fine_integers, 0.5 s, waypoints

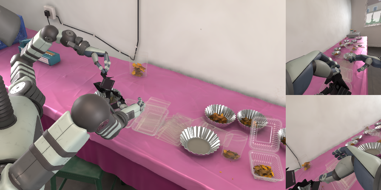R 446 217 178, 3 97 -24, 100 -2 4, 70, tips 13 -2 104, 18 81 105, 3 81 105, -10 81 102. L 367 333 268, 23 -65 -72, -97 -14 -18, 0, tips 13 -31 105, 19 -42 105, 4 -40 105, -11 -38 102. Camera 308 -646 843, 18 79 -59, 98 -21 1
44644,21714,17830,-13844,-14029,-11368,7018,1290,-195,10436,1766,8056,10531,339,8110,10523,-1041,8060,10218,36711,33285,26770,19244,-17992,9347,0,1285,-3147,10483,1884,-4181,10545,358,-3958,10538,-1056,-3791,10182

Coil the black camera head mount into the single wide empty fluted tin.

41578,25956,17132,-12613,-14931,-10269,7038,1282,-217,10430,1762,8061,10528,338,8092,10523,-1044,8041,10219,36011,32070,26751,18745,-18224,9354,0,1760,-6697,8436,1412,-1906,9250,440,-2892,9929,-1050,-3859,10171
